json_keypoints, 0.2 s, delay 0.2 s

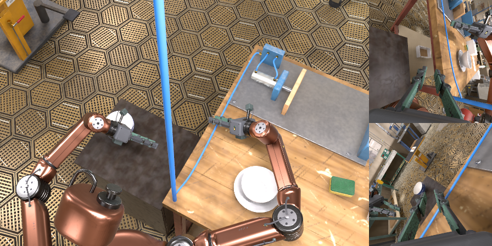R 621 -528 987, 67 49 -56, 21 -85 -49, 26. L 603 -236 955, -28 -75 -60, -73 -24 64, 26. Camera -137 -175 2485, 46 -13 -88, -28 -96 0
{"right": {"points": [541.0, -587.1, 1053.7, 616.5, -508.5, 998.3, 626.4, -547.7, 975.5]}, "left": {"points": [637.2, -146.2, 1027.1, 586.6, -241.2, 969.2, 620.2, -230.1, 939.9]}}

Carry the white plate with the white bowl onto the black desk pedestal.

{"right": {"points": [442.4, -671.1, 1068.2, 515.9, -591.1, 1012.2, 520.9, -628.3, 984.9]}, "left": {"points": [565.9, -232.2, 1058.9, 509.6, -324.2, 1001.4, 537.4, -308.9, 968.2]}}
